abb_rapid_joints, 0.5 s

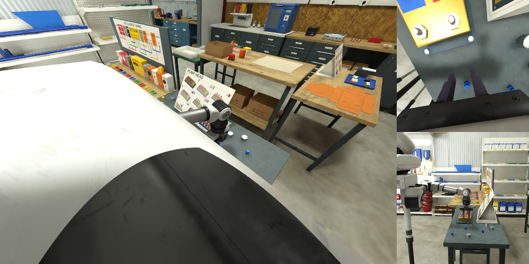R joints -100 99 95 113 84 82 77, 569 318 80, 1 1 -100, 100 1 1, 34. Torso joints 668. Base. Head 48 46. Camera 224 60 612, 47 52 -71, 75 -67 0
MoveAbsJ [-100.3,98.6,95.0,113.2,84.5,81.7,77.5], vmax, fine, tool0;
g_MoveTo 33.8;
Set_torso [668.5];
Set_base [0.0,0.0,0.0];
Set_head [48.3,45.6];

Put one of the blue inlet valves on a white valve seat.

MoveAbsJ [-97.6,97.6,97.2,121.7,87.4,79.6,66.3], vmax, fine, tool0;
Set_base [-0.1,0.2,0.0];
